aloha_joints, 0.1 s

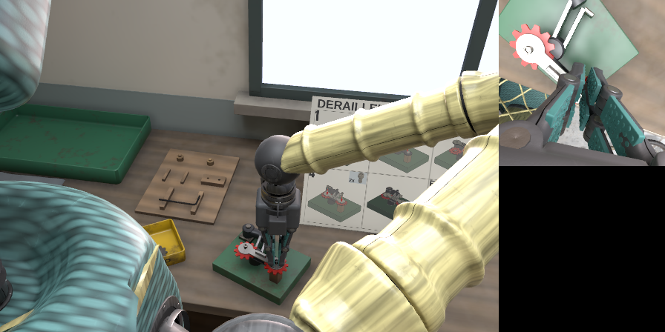R joints 118 45 43 130 -91 -58 -108, 551 -189 97, 0 0 -100, 8 -100 0, 7. Torso joints 662. Camera -182 -251 897, 77 12 -62, 15 -99 -1
[2.054, 0.793, 0.753, 2.262, -1.587, -1.015, -1.891, 0.06, 0.662]

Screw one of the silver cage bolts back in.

[2.059, 0.798, 0.747, 2.264, -1.586, -1.013, -1.730, 0.00, 0.661]
